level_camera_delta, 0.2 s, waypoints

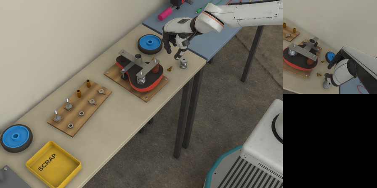R 130 1050 1053, -3 100 3, -68 -4 73, 8, tips 21 45 177, 22 87 178, 9 61 104, -14 57 93, -30 55 83. Base. Camera 1146, 0 78 62, 100 0 0

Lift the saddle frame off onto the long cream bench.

R500495500499500500500t500500500i500500500m500501501r500500500l500501502 B500500500
